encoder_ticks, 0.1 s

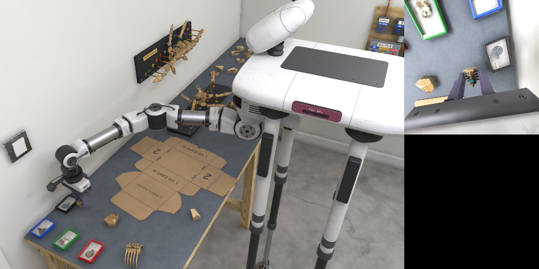R joints -15 92 -96 55 -85 86 -13, 732 456 52, 0 0 -100, 99 -11 0, 30. Torso joints 665. Base. Camera -120 1069 1062, 37 -71 -60, -89 -46 -1
1873,3099,953,2678,1086,3029,1897,30,665,0,0,2048

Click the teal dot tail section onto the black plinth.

1927,3115,959,2757,1092,3035,1922,0,665,0,0,2048
